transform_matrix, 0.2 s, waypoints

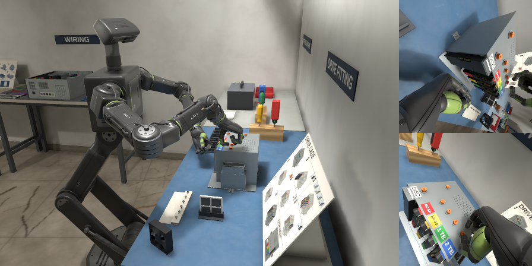R 526 -179 166, 0 2 -100, 96 30 1, 8, tips 18 31 107, 18 63 108, 6 44 73, -10 40 65, -21 40 59. L 408 -63 111, -1 -100 4, -53 4 85, 0, tips 15 -44 124, 21 -54 126, 4 -51 125, -13 -51 121, -28 -53 109. Base. Camera 457 -1319 676, -5 93 -37, 100 4 -3
right matrix: -0.296 0.955 0.000 0.526 0.955 0.296 0.016 -0.179 0.015 0.005 -1.000 0.166; gripper: 0.008; thumb: 0.018 0.031 0.107; index: 0.018 0.063 0.108; middle: 0.006 0.044 0.073; ring: -0.010 0.040 0.065; little: -0.021 0.040 0.059
left matrix: 0.846 -0.533 -0.014 0.408 0.011 0.044 -0.999 -0.063 0.533 0.845 0.043 0.111; gripper: 0.000; thumb: 0.015 -0.044 0.124; index: 0.021 -0.054 0.126; middle: 0.004 -0.051 0.125; ring: -0.013 -0.051 0.121; little: -0.028 -0.053 0.109
base: 0.000 0.000 0.000

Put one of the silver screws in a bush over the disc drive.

right matrix: -0.296 0.955 0.000 0.526 0.955 0.296 0.016 -0.179 0.015 0.004 -1.000 0.167; gripper: 0.007; middle: 0.006 0.044 0.074; ring: -0.010 0.040 0.066; little: -0.021 0.039 0.060
left matrix: 0.846 -0.533 -0.014 0.408 0.011 0.043 -0.999 -0.063 0.533 0.845 0.042 0.111; thumb: 0.015 -0.048 0.123; index: 0.021 -0.051 0.125; middle: 0.004 -0.050 0.125
